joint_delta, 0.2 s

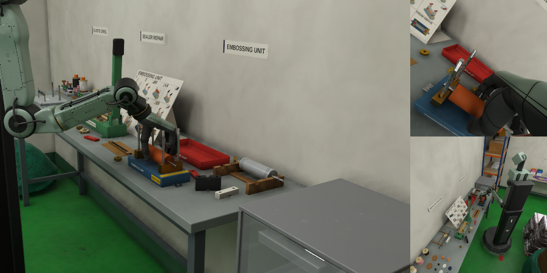R joints -24 -2 116 21 -83 -32, 444 258 69, 0 0 -100, 51 86 0, 59, tips 20 17 149, 31 95 150, 8 95 150, -13 48 79. Torso joints 688. Base. Camera 1187 -993 534, -40 88 -26, 91 42 3

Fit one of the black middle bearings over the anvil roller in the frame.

R500500500500500500499t500500500i500500500m500500500r500500501 B500500500
